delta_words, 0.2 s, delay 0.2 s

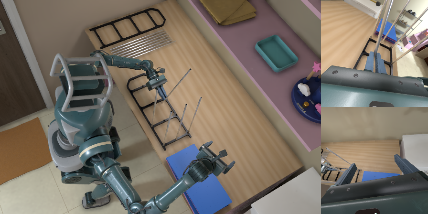R 356 1282 516, 58 57 58, 71 0 -71, 110. L 158 1618 974, 51 36 -78, -79 -17 -59, 7. Base. Camera 1728, 7 87 49, 100 -8 0

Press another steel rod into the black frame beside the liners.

R right 0 L left 33 down 12 near 64 tipnear 4 cw 11 tipright 13 close 7
